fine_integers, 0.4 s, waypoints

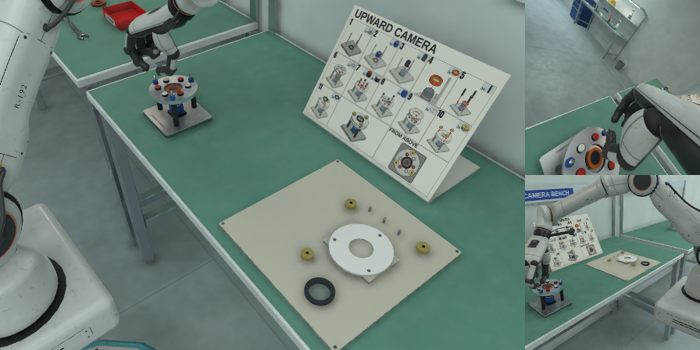R 572 406 117, -3 9 -100, -41 91 9, 9, tips 24 44 155, 25 87 157, 9 62 99, -14 58 89, -31 56 81. Camera 101 -565 720, 48 56 -68, 76 -65 0
57186,40580,11650,6645,-30562,-1413,907,2372,4438,15455,2528,8700,15708,914,6249,9900,-1386,5764,8891,-3050,5617,8063

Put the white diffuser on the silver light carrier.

57203,40542,15283,6650,-30539,-1393,1009,2471,4436,15460,2502,8838,15708,915,6239,10360,-1380,5712,9408,-3013,5541,8402
